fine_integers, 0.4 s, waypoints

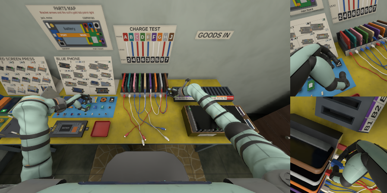R 583 -159 888, 49 86 -13, -4 -12 -99, 4, tips 14 27 91, 15 50 92, 5 38 52. L 378 285 1013, 3 -57 -82, -100 -4 0, 14, tips 14 -21 91, 14 -58 91, 6 -37 62. Base. Head 0 49. Camera 98 0 1442, 62 0 -79, 0 -100 0
58285,-15933,88797,-16624,4164,-3982,417,1448,2716,9055,1507,4951,9214,514,3835,5238,37762,28464,101253,19180,-18387,6067,1395,1402,-2080,9058,1414,-5784,9144,555,-3686,6186,0,0,0,-29,8501

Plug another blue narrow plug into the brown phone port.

57120,-15997,88941,-15668,4915,-4267,1220,1448,2216,9055,1408,5692,9074,515,3613,5856,37771,28472,101245,19171,-18377,6074,1455,1405,-2072,9059,1412,-5790,9139,556,-3697,6184,-2,9,3,-23,8498
